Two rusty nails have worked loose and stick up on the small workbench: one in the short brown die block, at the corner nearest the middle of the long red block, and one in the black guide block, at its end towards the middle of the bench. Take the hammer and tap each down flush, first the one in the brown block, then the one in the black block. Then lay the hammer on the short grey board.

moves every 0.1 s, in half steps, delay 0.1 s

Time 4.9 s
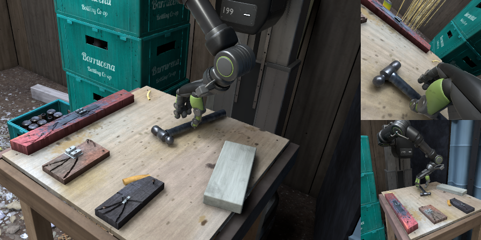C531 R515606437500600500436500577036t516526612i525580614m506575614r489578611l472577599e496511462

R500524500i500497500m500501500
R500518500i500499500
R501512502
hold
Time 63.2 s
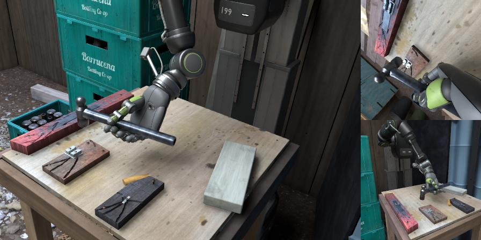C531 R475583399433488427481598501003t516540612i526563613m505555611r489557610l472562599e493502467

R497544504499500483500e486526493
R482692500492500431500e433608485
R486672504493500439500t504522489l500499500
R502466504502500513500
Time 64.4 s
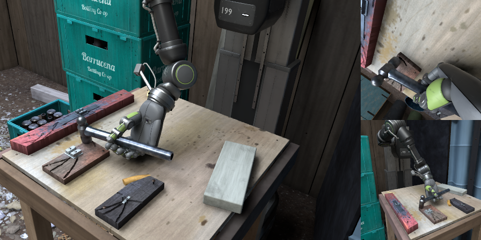C531 R474598400432500427500600500004t516539612i526562613m505555611r489557610l473563599e489509466

Rt505525488i497486495l500498500
R499490498
Rt503520490i499483494
R500494500
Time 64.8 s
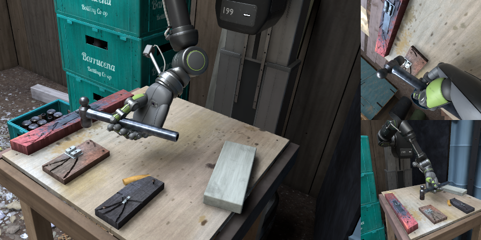C531 R475589400432493427489599501000t519543611i524565613m505555611r489557610l473562599e493501467

R504496503t501518492i499482495l499498500
R505494502
R508490498
R514482493499496498500t501520490l500499500
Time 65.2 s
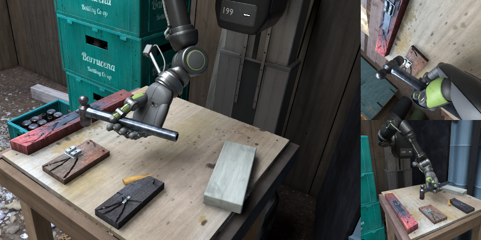C531 R476588400432493427489599501003t519541612i526566613m505555611r489557610l472561599e493501467

R526474485499492494500
R539466479497488488500
R557458466497484484500
R574456456496480482500
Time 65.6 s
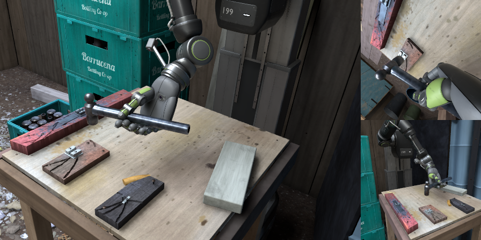C531 R482583396437496423495600499002t518542611i526565613m505555611r489557610l472561599e493498469

R592458447497474484500e517480503
R600466444498468490500e525490492
R599478447497466499500e531500485
R588494456497466504500e527508483
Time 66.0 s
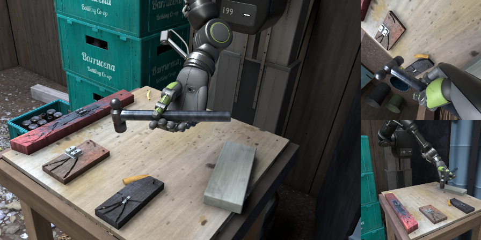C531 R500576385453500412506600497002t518541611i526565613m505555611r489557610l472561599e496494469

R569506472498470501500
R549512481501476497500
R529512491500484496500
R515508495501490497500
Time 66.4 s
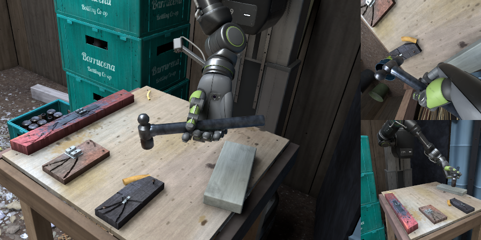C531 R514578379470499405507600497002t518541611i526565613m505555611r489557610l472561599e499496466

R506502499
R503498501
hold
hold
hold
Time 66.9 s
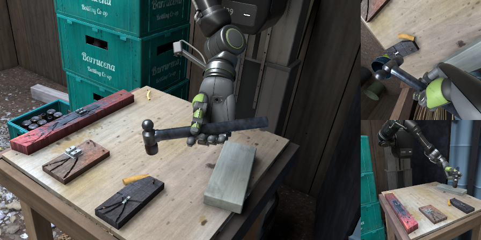C531 R515579378473500404508600498002t518541611i526565613m505555611r489557610l472561599e499497466

hold
R499498503
hold
hold
R501498502
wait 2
R504488500494500505500
R509478500489498510500
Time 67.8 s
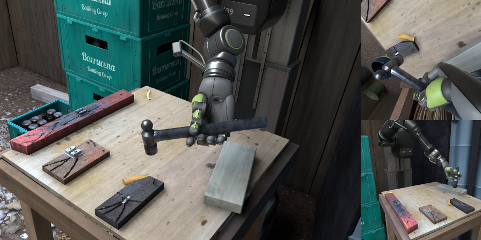C531 R515579378473500404508600498002t518541611i526565613m505555611r489557610l472561599e498498466

R516468501484498512500
R520462500481498516500
R520466500483498515500
R510494498490498507500t501520491l501498500
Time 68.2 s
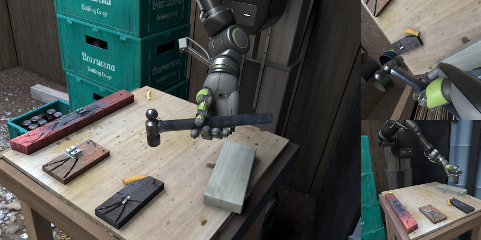C531 R517573378474488404501599487002t518541611i526565613m505555611r489557610l472561599e500497466

R490612494517502474500e483568477
R476712491540504448500e468624469
R491584500516502482500e476554491
R515362508474498534500t502522490i497483495l499500500e501434522
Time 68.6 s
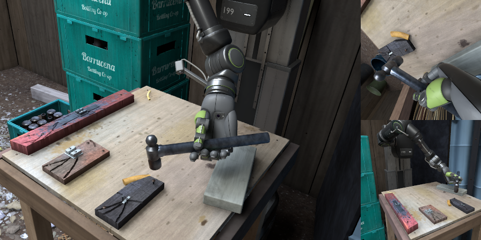C531 R516593376473500404515599495003t518541612i526564613m505555611r489557610l473561599e498510462

R529306515464496546500t505526488i498487496l499499500e514400529
R517404512484498523500t504523489i498485495e511452515
R492584497517502481500e488546488
R469718486541504447500e469626472
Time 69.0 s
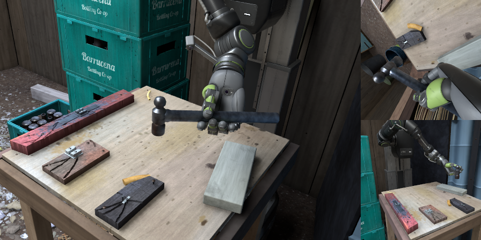C531 R519570378476481405497598481003t516540612i525564613m505555611r489557610l473563599e499499465

R483624497524502471500e480572485
R511394508481498525500e513438514
R530300517464494546500t506525489i498487496l499498500e530386526
R521372512475498532500i498484495e524430518
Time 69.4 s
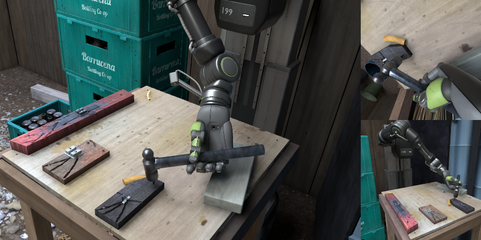C531 R516586376473494404509599491003t517540612i525564613m505555611r489557610l473563599e496507463

R497548499508502489500e496528491
R473702484539504451500e472614473
R480660494533502462500
R505440506490498516500
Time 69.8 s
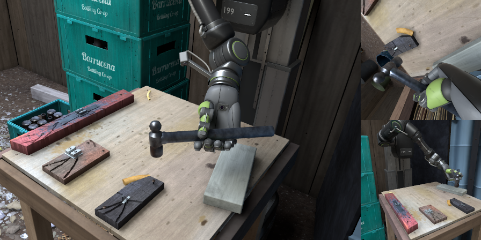C531 R517588376473496404511599492003t517540612i524564613m505555611r489557610l472563600e496509463

R527304516464496546500e527390525
R524352513472498535500e525420519
R502512504502500499500e502510495
R476676487533504458500e473602475
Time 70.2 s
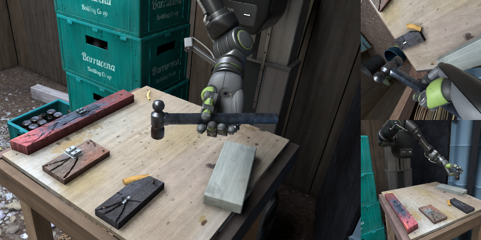C531 R519570378476481405496598481003t517540612i523564613m505555611r489557610l472563600e499499465

R473688490536504454500e475608476
R499492503499500503500e501492502
R524314513465496543500e526394523
R528328513468496540500e526406523
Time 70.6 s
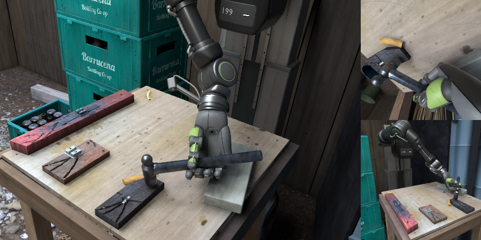C531 R515592376473498404513599495003t517540612i523565613m505555611r489557610l472564600e496510462

R508472507496500506500t503523489l500498500e508486503
R480650490529504464500e479582479
R470710488540504450500e472622473
R489576501515500484500e488542493
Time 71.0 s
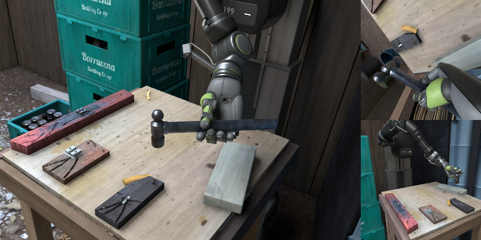C531 R518582377473491404507599489003t517540612i523565613m505555611r489557610l472563600e497505463

R511418510485498520500e509450509
R519402513483498521500t506526488i500487496e511444510
R510456506t503524489i500485495l499498500e507476506
Re503496501
